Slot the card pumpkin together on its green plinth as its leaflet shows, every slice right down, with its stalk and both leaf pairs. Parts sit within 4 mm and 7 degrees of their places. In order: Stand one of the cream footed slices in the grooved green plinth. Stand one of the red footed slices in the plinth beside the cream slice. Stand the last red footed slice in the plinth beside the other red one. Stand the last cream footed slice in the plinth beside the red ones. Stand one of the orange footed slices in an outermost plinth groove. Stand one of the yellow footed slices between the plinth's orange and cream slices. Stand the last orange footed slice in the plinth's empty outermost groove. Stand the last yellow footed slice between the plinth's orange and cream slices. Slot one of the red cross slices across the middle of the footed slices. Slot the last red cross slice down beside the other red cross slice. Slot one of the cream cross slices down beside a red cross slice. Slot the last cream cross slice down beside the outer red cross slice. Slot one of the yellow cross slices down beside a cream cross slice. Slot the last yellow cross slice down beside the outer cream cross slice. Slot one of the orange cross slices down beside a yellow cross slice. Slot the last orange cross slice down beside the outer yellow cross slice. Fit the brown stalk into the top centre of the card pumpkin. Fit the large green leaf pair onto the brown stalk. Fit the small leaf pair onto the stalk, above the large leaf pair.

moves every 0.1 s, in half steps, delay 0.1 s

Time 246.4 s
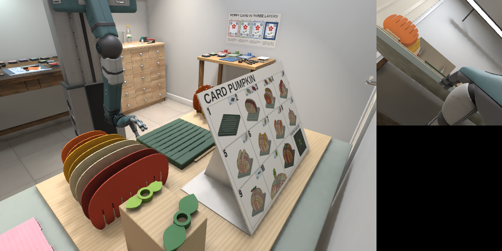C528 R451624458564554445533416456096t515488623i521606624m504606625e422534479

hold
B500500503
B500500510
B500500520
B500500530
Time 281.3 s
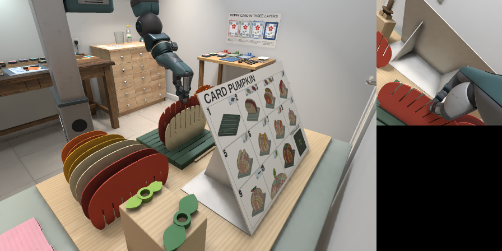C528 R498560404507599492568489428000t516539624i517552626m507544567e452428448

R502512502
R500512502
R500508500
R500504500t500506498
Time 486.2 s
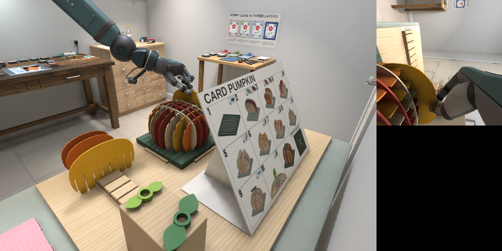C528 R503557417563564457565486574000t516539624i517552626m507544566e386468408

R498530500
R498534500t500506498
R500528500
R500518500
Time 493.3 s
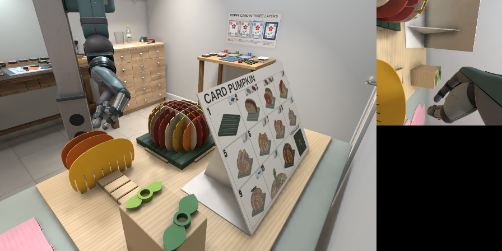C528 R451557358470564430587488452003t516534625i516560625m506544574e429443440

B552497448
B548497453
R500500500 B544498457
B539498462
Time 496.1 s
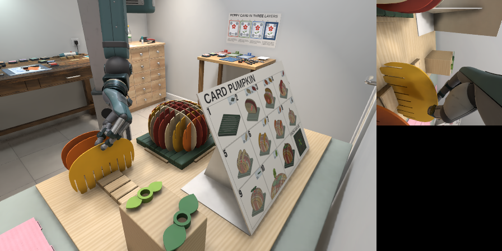C528 R449572360454565439574489433003t516534625i516560625m506544574e447456441

Rt500506499i501496500
hold
Ri500495500
R500500500t499504500i500495500
Ri500495500
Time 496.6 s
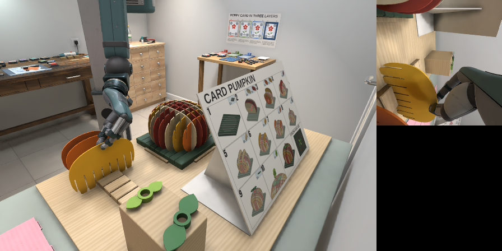C528 R450572361454565439574489433000t516539624i516556625m506544574e448455441

Rt500501501
Rt501502499i501496498m500500499
Rt501504498i501495498m500500497
Rt501508497i501494498
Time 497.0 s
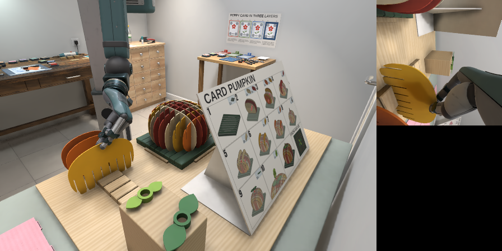C528 R450572361454565439574489433000t515539625i516553626m506544574e448455441

Rm500500497
Ri501493498m500500497
Rt501506499m500500497
hold
hold
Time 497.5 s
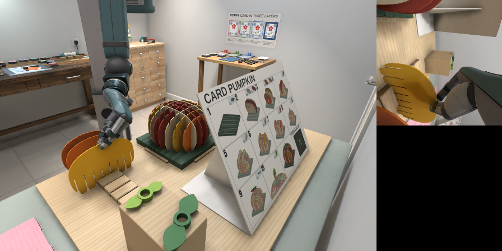C528 R450572361454565439574489433000t515540625i516553626m506544568e447455441

hold
R502500500m500500499
hold
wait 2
R500484500
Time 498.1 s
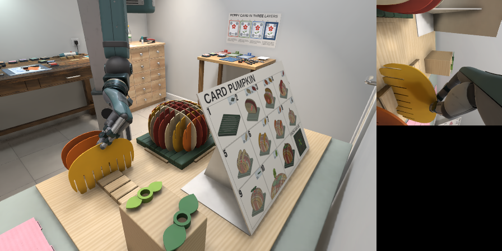C528 R450572360454565439574489433000t515540625i516553626m506544567e448455441

R500466500
R500452500
R500442500
R500424500
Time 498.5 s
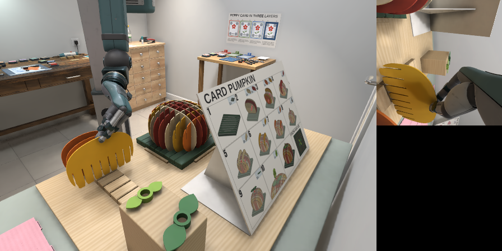C528 R450564361455565439574489433000t515540625i516553626m506544567e448446441

R500410500
R500402500
R503402496500500500500
R517418478500498500500
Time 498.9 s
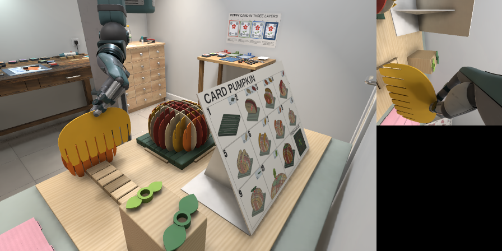C528 R450548361455565439574489434000t515540625i516553626m506544567e447432444

R536442458502494500500
R552470442502492500500
R559490437500492500500
R551500448500494498500
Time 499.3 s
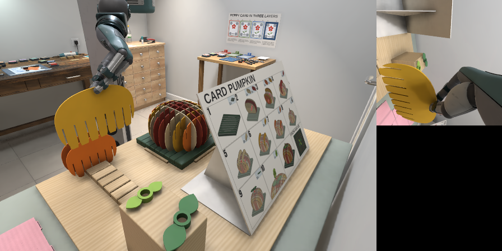C528 R457534353457565438576490436000t515540625i516553626m506544567e450425447

R535500464500496498500
R520498483
hold
hold
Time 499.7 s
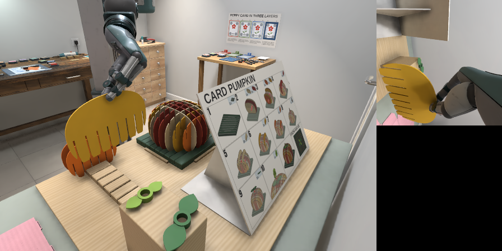C528 R465534344459566437578489439000t515540625i516553626m506544567e453429446

hold
B500500500
B498500502
R500500500 B493500507
